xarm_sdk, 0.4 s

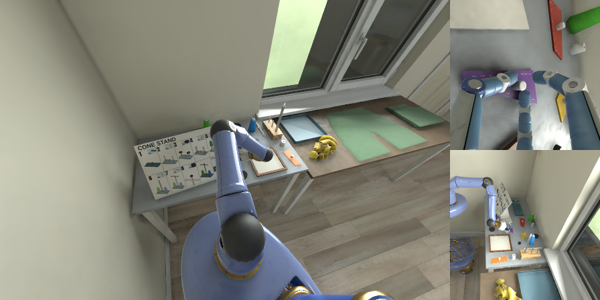R 488 -359 27, 79 10 -61, 40 -83 39, 25, tips 0 -21 147, 18 10 146, -18 10 146. Base. Camera 1 103 823, 52 -40 -76, -62 -79 0
arm.set_servo_cartesian([487.7, -359.2, 27.1, 147.4, -43.9, 49.7])
arm.set_gripper_position(151)
arm.move_thumb(0.0, -20.7, 146.7)
arm.move_index(18.0, 9.9, 146.2)
arm.move_middle(-18.0, 9.9, 146.2)
base.move(0.0, 0.0, 0.0)

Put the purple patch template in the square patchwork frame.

arm.set_servo_cartesian([487.6, -359.2, 27.3, 147.4, -43.9, 49.7])
arm.set_gripper_position(80)
arm.move_thumb(0.0, -12.6, 144.8)
arm.move_index(10.3, 6.1, 144.4)
arm.move_middle(-10.3, 6.1, 144.4)
